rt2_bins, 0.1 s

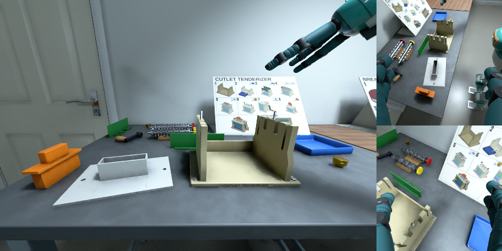R 518 -267 253, 74 39 -56, 52 -84 11, 126, tips 0 -75 146, 12 74 147, -12 74 147. L 357 308 373, 25 -81 -53, -97 -22 -13, 126, tips 0 75 145, 12 -74 147, -12 -74 147. Base. Head -4 15. Camera 201 -6 186, 97 -6 -25, -6 -100 0

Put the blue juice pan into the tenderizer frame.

0 124 128 123 130 136 126 0 128 128 128 128 128 128 128 128 128 128 128 128 128 128 128 0 128 128 128 128 128 128 128 128 128 128 128 128 128 128
